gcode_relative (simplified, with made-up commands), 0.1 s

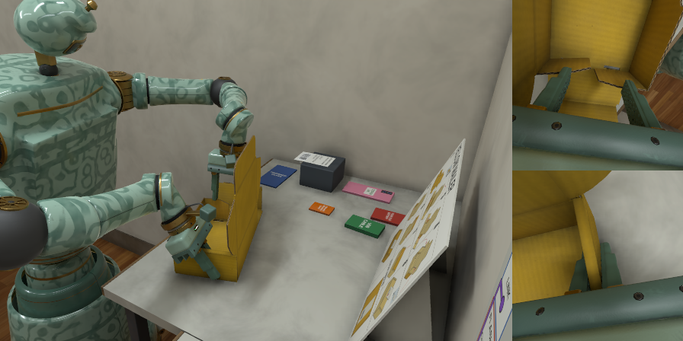R 549 -94 801, 53 3 -85, 9 -100 2, 10. L 502 115 858, -6 -9 -99, -100 -7 7, 66. Base. Camera 814 -658 1335, -27 86 -43, 95 30 1

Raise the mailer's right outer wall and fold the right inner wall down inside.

T1 G91 G1 X0.0 Y0.0 Z0.0 A0.0 B0.0 C0.0 S8.3
T2 G91 G1 X0.4 Y-0.8 Z-0.3 A0.3 B-0.2 C0.0 S62.8
